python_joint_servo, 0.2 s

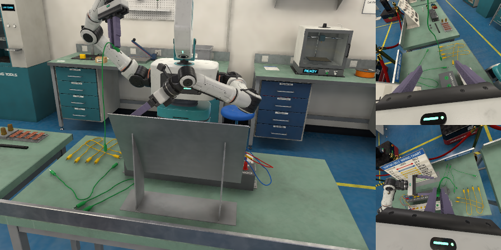R joints 156 42 -96 80 -55 106 70, 395 -216 540, 45 19 -87, -30 -89 -35, 12. L joints 90 18 -65 79 -66 73 -34, 477 -105 295, -10 -76 -64, -99 12 1, 109. Torso joints 354. Base. Camera 1547 274 725, -91 -15 -39, -18 98 3
right.servo_j([2.730, 0.733, -1.682, 1.399, -0.967, 1.855, 1.225])
right.gripper.move(0.012)
left.servo_j([1.574, 0.314, -1.138, 1.386, -1.148, 1.272, -0.600])
left.gripper.move(0.109)
torso.move(0.354)
base.move(0.000, 0.000, 0.000)

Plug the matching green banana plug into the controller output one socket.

right.servo_j([2.737, 0.702, -1.675, 1.339, -0.971, 1.880, 1.206])
right.gripper.move(0.000)
